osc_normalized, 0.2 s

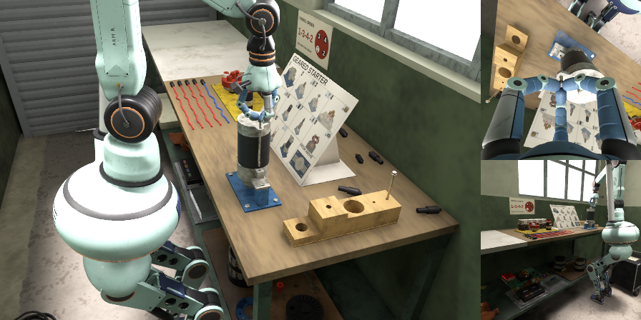R 263 -97 1041, 2 0 -100, 1 100 0, 4, tips 0 -10 133, 10 6 133, -8 5 133. Base. Camera -69 -933 1509, 26 79 -55, 95 -31 0

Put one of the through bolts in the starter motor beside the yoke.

[-0.001, 0.002, -0.033, 0.000, 0.000, 0.000, 0.87, 0.000, 0.000, 0.000, 0.000, 0.000, 0.000, 0.000, 0.000, 0.000, 0.000, 0.000, 0.000]
